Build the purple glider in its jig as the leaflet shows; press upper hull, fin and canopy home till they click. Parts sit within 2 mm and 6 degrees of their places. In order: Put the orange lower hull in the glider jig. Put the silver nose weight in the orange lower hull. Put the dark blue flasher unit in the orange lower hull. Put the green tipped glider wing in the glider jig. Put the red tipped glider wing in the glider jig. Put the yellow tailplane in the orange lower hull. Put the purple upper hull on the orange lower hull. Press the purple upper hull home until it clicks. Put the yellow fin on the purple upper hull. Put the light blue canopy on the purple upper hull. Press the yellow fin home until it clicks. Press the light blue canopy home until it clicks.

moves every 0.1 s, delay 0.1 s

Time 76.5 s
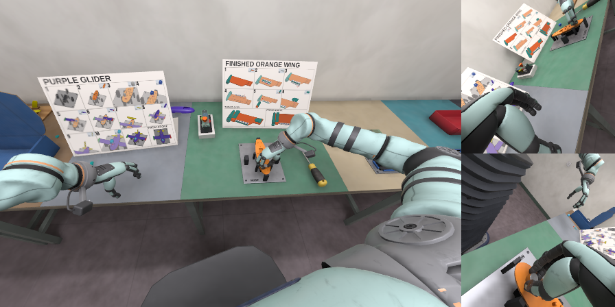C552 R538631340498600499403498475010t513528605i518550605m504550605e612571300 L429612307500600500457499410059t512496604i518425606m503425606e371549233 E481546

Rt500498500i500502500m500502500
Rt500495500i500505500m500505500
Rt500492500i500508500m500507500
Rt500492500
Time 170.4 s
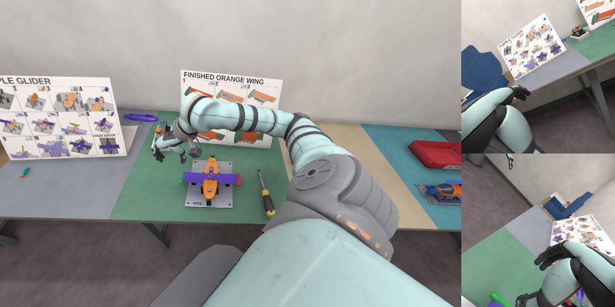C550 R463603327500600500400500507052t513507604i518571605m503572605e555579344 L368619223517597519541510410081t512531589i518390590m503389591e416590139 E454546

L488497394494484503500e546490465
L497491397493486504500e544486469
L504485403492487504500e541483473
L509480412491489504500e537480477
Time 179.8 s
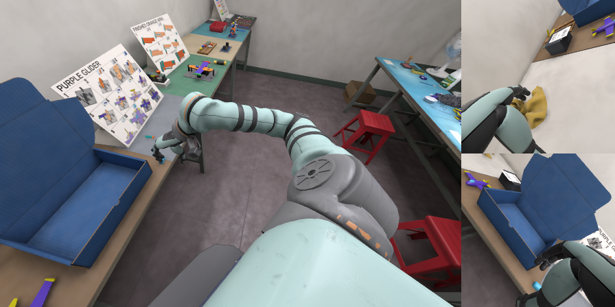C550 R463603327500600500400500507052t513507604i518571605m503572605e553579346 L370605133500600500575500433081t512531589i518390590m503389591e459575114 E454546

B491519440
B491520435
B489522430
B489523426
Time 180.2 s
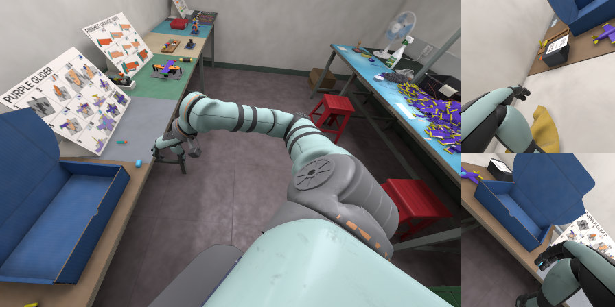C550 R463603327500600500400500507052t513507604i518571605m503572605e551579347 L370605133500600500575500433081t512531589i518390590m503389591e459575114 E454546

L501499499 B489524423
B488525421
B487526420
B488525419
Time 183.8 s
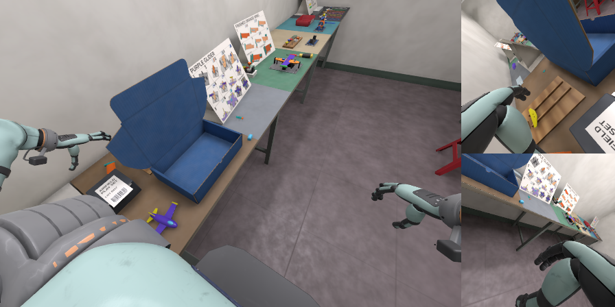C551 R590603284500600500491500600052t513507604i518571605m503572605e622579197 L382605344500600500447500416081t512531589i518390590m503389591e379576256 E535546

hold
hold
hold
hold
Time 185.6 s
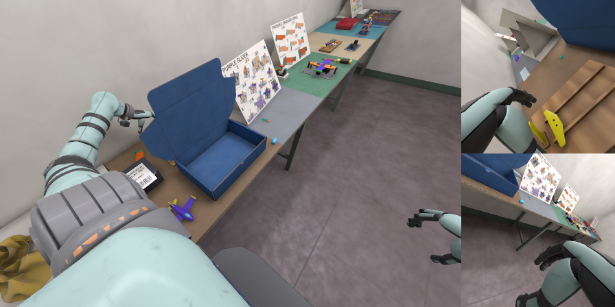C550 R595603273500600500502500600052t513507604i518571605m503572605e617579182 L401622395500600499439499421081t513521598i518405601m503405602e396580307 E542545

L504516516t500499501i500499499m500499500
L503513512t500504499m500498500
L502506506t500507497
Lt500503499
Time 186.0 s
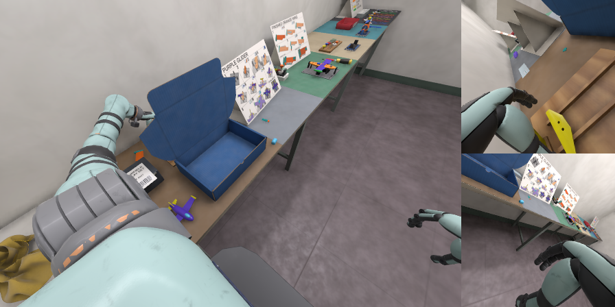C550 R595603273500600500502500600052t513507604i518571605m503572605e617579182 L402630403500600499439500421081t513513601i518407602m503405602e404582317 E542545

hold
hold
hold
hold
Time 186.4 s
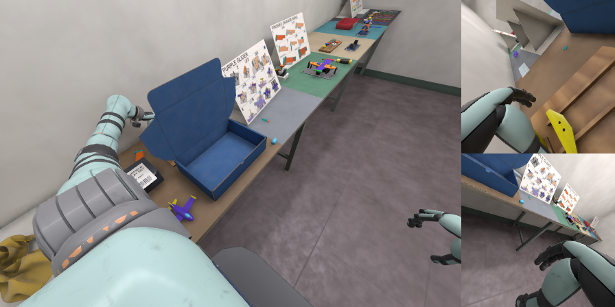C550 R595603273500600500502500600052t513507604i518571605m503572605e617579182 L402630404500600500439500421081t513516600i518405600m503404602e405582317 E542545

L500506499
L500513498
L500515498
L500515498
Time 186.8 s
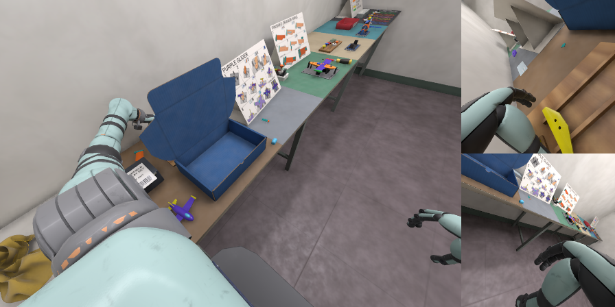C550 R595603273500600500502500600052t513507604i518571605m503572605e617579182 L402635403500600500439500421081t513516600i518405600m503404602e406583318 E542545

L500513499
L500510499
L500505498
hold
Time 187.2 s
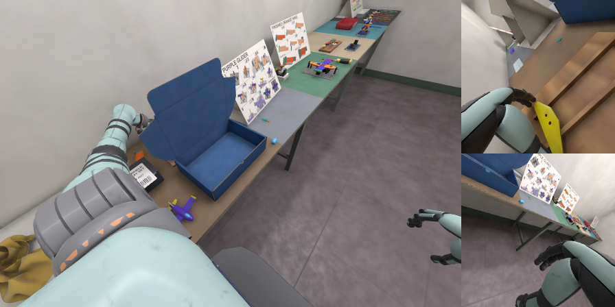C550 R595603273500600500502500600052t513507604i518571605m503572605e617579182 L402641403500600500439500421081t513516600i518405600m503404602e409585319 E542545

hold
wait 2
Lt500497502i500502501m500503502
Lt500491504i500507504m500509503
Lt500489504i500510505m500512503
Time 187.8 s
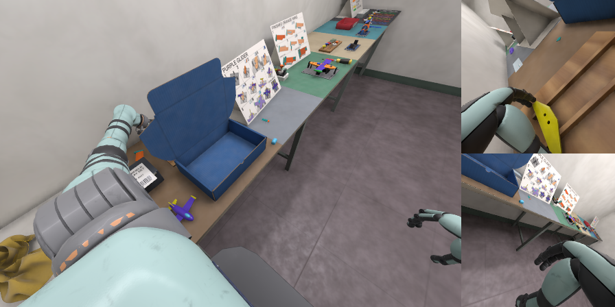C550 R595603273500600500502500600052t513507604i518571605m503572605e617579182 L402641403500600500439500421081t512516601i518405601m503405603e409585319 E542545

Lt500493503i500510504m500506502
Lt500501500i500501501m500504501
Lt500499500i500501500m500501500
Lt501493502i500501501m500502500
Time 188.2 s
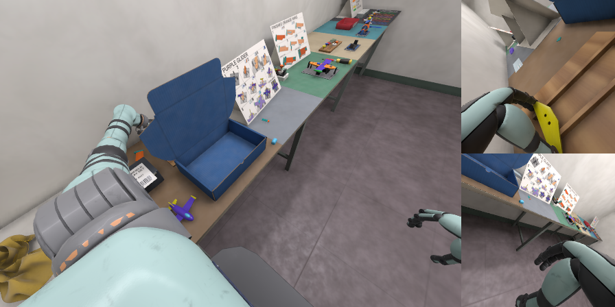C550 R595603273500600500502500600052t513507604i518571605m503572605e617579182 L402641403500600500439500421081t512512603i518410604m503414606e409585319 E542545

Lt501493502
Lt501492503i500504502m500502500
Lt500494502i500506502m500502500
Lt500495502
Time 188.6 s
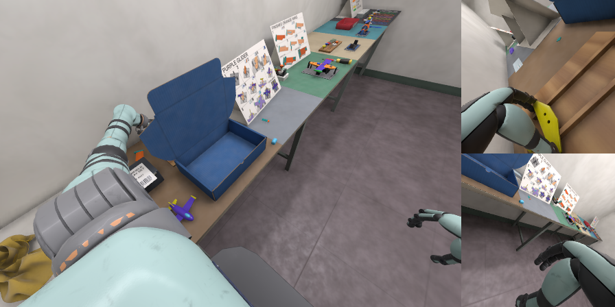C550 R595603273500600500502500600052t513507604i518571605m503572605e617579183 L402641403500600500439500421081t513509603i518409603m503416605e409585319 E542545

hold
hold
hold
L500498499
L500492499
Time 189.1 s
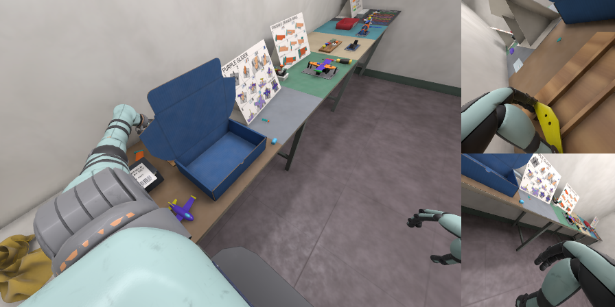C550 R595603273500600500502500600052t513507604i518571605m503572605e617579183 L402641404500600500439500421081t512511603i518411604m503417605e409585319 E542545

L500485498
L500480497t501493502i499502501
L501479496
L501480495
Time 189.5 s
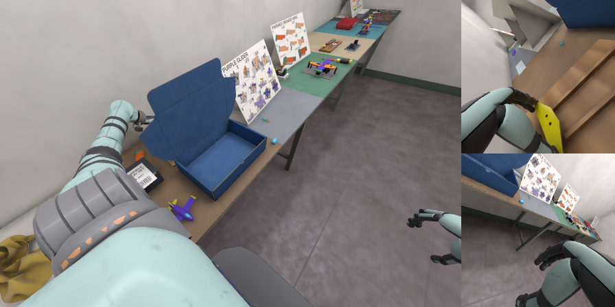C550 R595603273500600500502500600052t513507604i518571605m503572605e617579182 L402635403500600500439500421081t513510603i518411604m503417605e406584317 E542545

L501484495
L500490497
hold
hold
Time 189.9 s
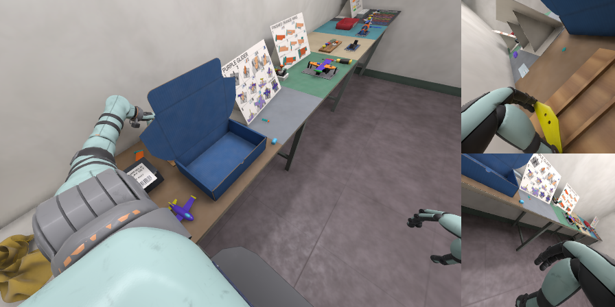C550 R595603273500600500502500600052t513507604i518571605m503572605e617579183 L402630402500600500439500421081t513509604i517410604m503417605e403582315 E542545

hold
L500489491
L499480483500502500500
L498476477500503499500
L498475474500503499500
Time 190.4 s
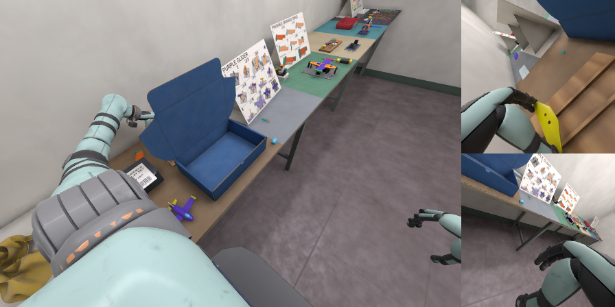C550 R595603273500600500502500600052t513507604i518571605m503572605e617579182 L402626399499600500438499422081t513509604i517410604m503417605e399581311 E542545

L497477470500503500500t499495501i501505502
L495479467500504500500
L493482465500504499500
L493486463499504499500
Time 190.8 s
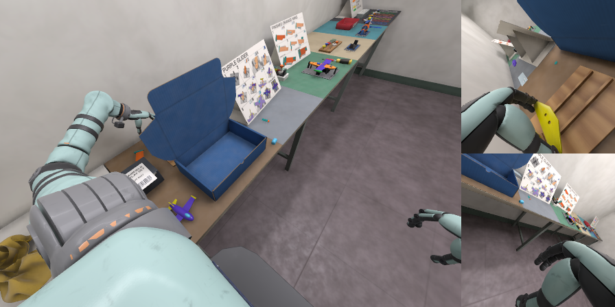C550 R595603273500600500502500600052t513507604i518571605m503572605e617579183 L401616387499600501434500425081t512509604i518410604m503417605e391579299 E542545

L492488461499504500500
L492489460500504500500
L492489460500504499500e492501467
L492489462499504499500
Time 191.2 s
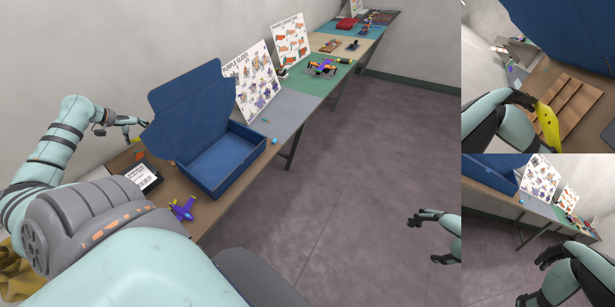C550 R595603273500600500502500600052t513507604i518571605m503572605e617579183 L398611370499600501430500429081t512509604i519410604m503417605e385577284 E542545

L493491469499504500500t501495502i499504501
L495494477
L497496488
L499498496
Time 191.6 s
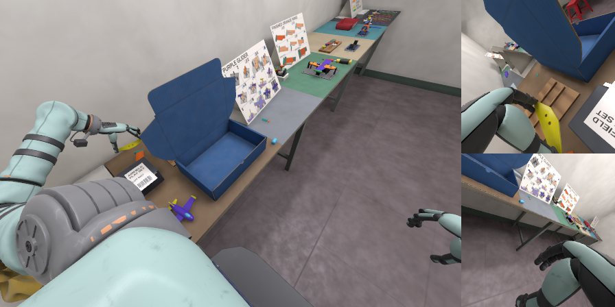C550 R595603274500600500502500600052t513507604i518571605m503572605e617579183 L395608357499600500427500432081t512510603i518412604m503417605e383577272 E542545

hold
hold
L500498499
B501498505
